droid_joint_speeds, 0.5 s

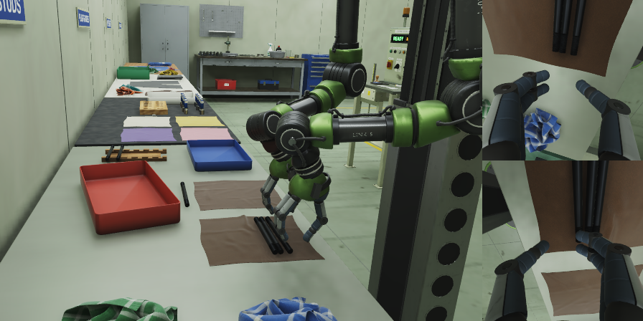R joints -30 -14 92 19 -110 31, 258 -86 867, 5 0 -100, 100 0 5, 41, tips 0 -30 146, 12 28 147, -12 28 147. L joints -22 -18 101 12 -109 25, 292 123 892, 20 0 -98, -98 -2 -20, 41, tips 0 30 146, 12 -28 147, -12 -28 147. Torso joints 832. Base. Camera 609 937 1316, -21 -93 -29, -98 21 4

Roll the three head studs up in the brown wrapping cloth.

[0.06, -0.08, 0.05, -0.03, 0.00, -0.07, 0.67, 0.000, 0.000, 0.000, 0.000, 0.000, 0.000, 0.000, 0.000, 0.000, -0.18, 0.05, -0.19, 0.17, -0.04, 0.15, 0.67, 0.000, 0.000, 0.000, 0.000, 0.000, 0.000, 0.000, 0.000, 0.000, 0.000, 0.000, 0.000, 0.000]
